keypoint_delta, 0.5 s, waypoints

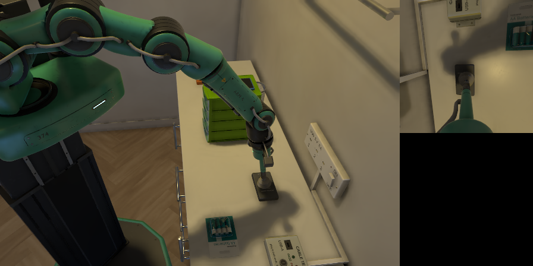R 203 759 568, 18 98 -8, -97 17 -15, 40. Camera 1610, 0 69 73, 100 1 0

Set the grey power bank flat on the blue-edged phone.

R513534494501499499501500500
